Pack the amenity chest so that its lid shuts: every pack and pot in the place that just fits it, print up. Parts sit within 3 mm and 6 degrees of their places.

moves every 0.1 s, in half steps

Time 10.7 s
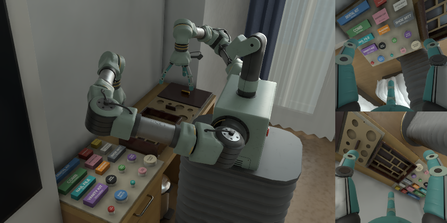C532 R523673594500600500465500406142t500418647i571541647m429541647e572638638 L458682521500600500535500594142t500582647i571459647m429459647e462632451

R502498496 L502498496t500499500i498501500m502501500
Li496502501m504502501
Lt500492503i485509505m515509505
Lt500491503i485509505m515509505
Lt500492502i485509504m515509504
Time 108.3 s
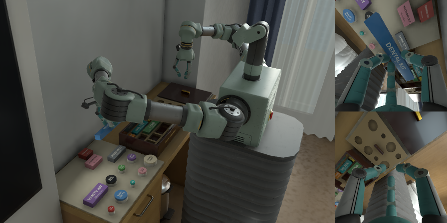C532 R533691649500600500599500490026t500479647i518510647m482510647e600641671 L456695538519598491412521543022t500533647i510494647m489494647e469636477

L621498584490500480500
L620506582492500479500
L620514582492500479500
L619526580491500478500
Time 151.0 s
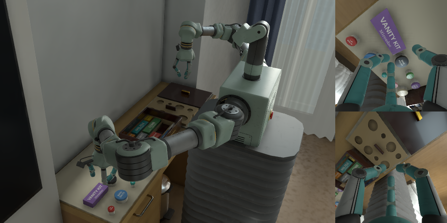C532 R533691649500600500599500490026t500479647i518510647m482510647e600641671 L452728488501600503410500544040t500558647i511494647m488493647e485652427

L475526430
L483522451
L491516471
L497508486
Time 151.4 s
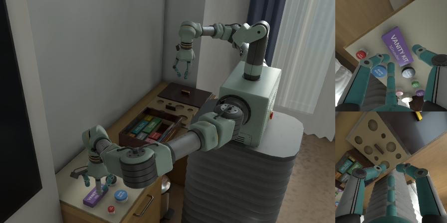C532 R533691649500600500599500490026t500479647i518510647m482510647e600641671 L449732480501600502410500544040t500558647i511494647m488493647e489654423

hold
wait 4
L503498501
L504498503
hold
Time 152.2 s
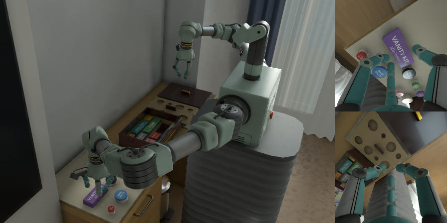C532 R533691649500600500599500490026t500479647i518510647m482510647e600641671 L449732479501600502410500543040t500558647i511494647m488493647e489655423

hold
hold
hold
L500508500
L500520500
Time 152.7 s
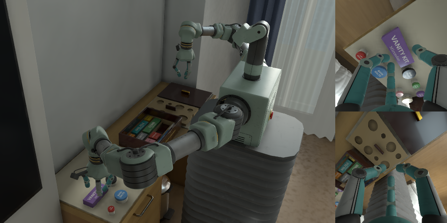C532 R533691649500600500599500490026t500479647i518510647m482510647e600641671 L449733480501600502410500543040t500558647i511494647m488493647e489655423

L500528500
L502530499
L502524499
L502516499
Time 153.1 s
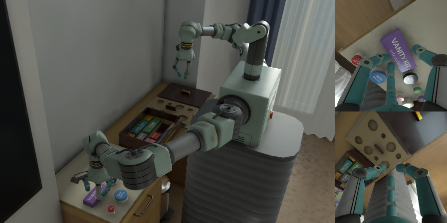C532 R533691649500600500599500490026t500479647i518510647m482510647e600641671 L449738480501600502410500543040t500558647i511494647m488493647e488657424

L502508499
hold
hold
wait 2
Lt500495500i499500500m501501500
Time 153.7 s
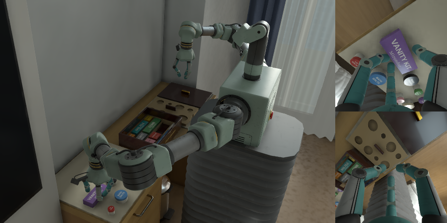C532 R533691649500600500599500490026t500479647i518510647m482510647e600641671 L449739480501600502410500543040t500558647i511494647m488493647e488657424

hold
Lt500495500
Lt500495500m501501500
Lt500495500
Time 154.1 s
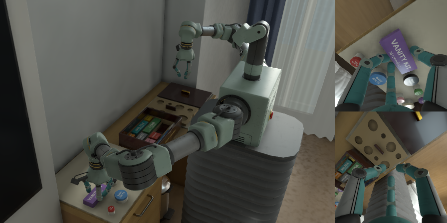C532 R533691649500600500599500490026t500479647i518510647m482510647e600641671 L449739480501600502410500543036t500553647i510494647m489494647e488657424

Lt500495500
Lt500495500
Li501501500m501501500
Li502501500m501502500
hold
Lm501503499
Li500502499
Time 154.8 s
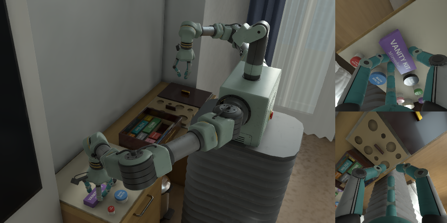C532 R533691649500600500599500490026t500479647i518510647m482510647e600641671 L449739480501600502410500543034t500550647i511493647m490493647e488657424

hold
hold
L503488501
L503478501e496486502
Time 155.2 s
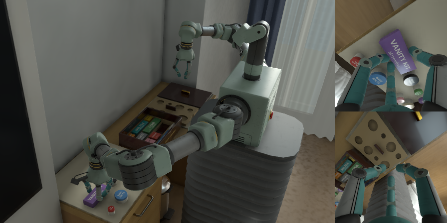C532 R533691649500600500599500490026t500479647i518510647m482510647e600641671 L449739480501600502410500543034t500550647i511494647m490494647e488657424

L503462501
L502452499
L502446499
L502448499
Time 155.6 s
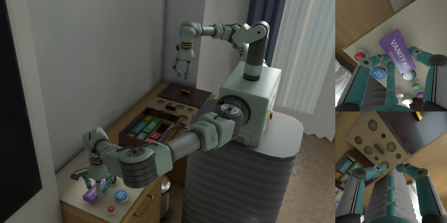C532 R533691649500600500599500490026t500479647i518510647m482510647e600641671 L449733480501600502410500543034t500550647i511494647m490494647e489654423

L502462499
hold
hold
hold
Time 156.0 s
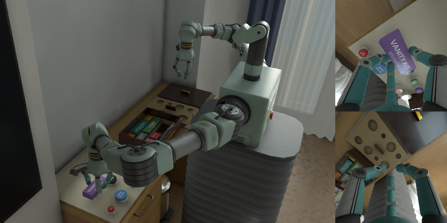C532 R533691649500600500599500490026t500479647i518510647m482510647e600641671 L449728480501600502410500543034t500550647i511494647m490494647e489653423

hold
L508480512
L518462527
L531444554
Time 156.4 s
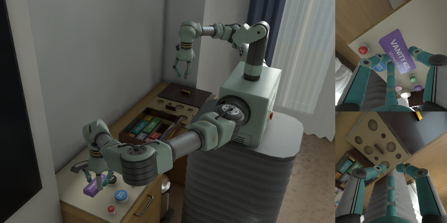C532 R533691649500600500599500490026t500479647i518510647m482510647e600641671 L450725482501600502410500543034t500550647i511494647m490494647e489652423

L542438577
L555444600499500498500
L564452618
L571464628498500496500e442460592
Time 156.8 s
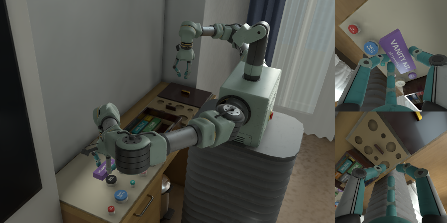C532 R533691649500600500599500490026t500479647i518510647m482510647e600641671 L458717497501600502410500543034t500550647i511494647m490494647e484648429

L573474633
L576484634498500496500
L576492634
L577496636500500496500
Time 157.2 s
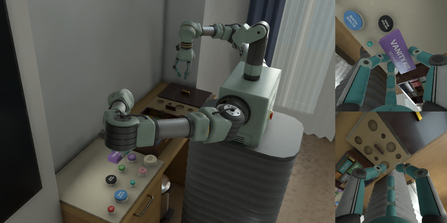C532 R533691649500600500599500490026t500479647i518510647m482510647e600641671 L469715518503600501410502543034t500550647i511494647m490494647e475642446

L577500636
L577504636500500496500
L576506634
L576510634
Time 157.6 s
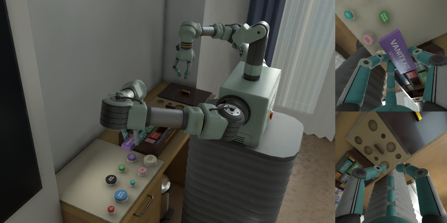C532 R533691649500600500599500490026t500479647i518510647m482510647e600641671 L480716539504600500410504543034t500550647i511494647m490494647e469640468

L576512634499500498500
L574516635499500498500
L574518635500500496500
L574520635
